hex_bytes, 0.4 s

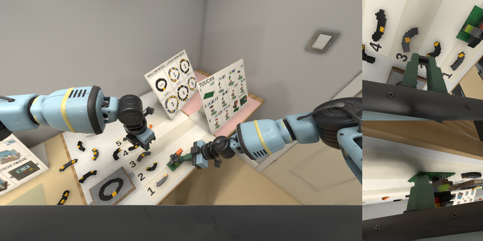R 12 575 273, -74 66 9, -12 0 -99, 0. L -152 470 279, -1 100 0, 81 1 -59, 15. Base. Head 0 48. Camera 594, 0 74 67, 100 0 0

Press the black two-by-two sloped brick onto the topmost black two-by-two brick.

800800800800800800FECA4EC1E7FC7F37FA9A0FFF800800800800800
